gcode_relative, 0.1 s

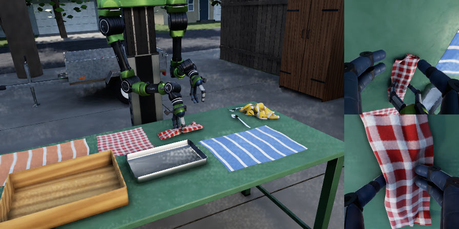R 549 10 21, 0 0 -100, -100 -4 0, 41, tips 0 -29 145, 12 29 147, -12 30 146. L 449 190 133, 34 0 -94, 92 20 34, 49, tips 0 34 145, 12 -33 147, -12 -33 147. Base. Camera 1787 -504 673, -86 33 -39, 38 93 -5

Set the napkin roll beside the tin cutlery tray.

T1 G91 G1 X-1.0 Y0.7 Z0.6 A0.0 B0.0 C0.0 S26.9
T1 M100 (thumb) 0.0 2.5 -1.2
T1 M100 (index) 0.0 -1.8 -0.3
T1 M100 (middle) 0.0 -1.5 -0.1
T2 G91 G1 X0.0 Y0.0 Z0.0 A0.0 B0.0 C0.0 S49.2
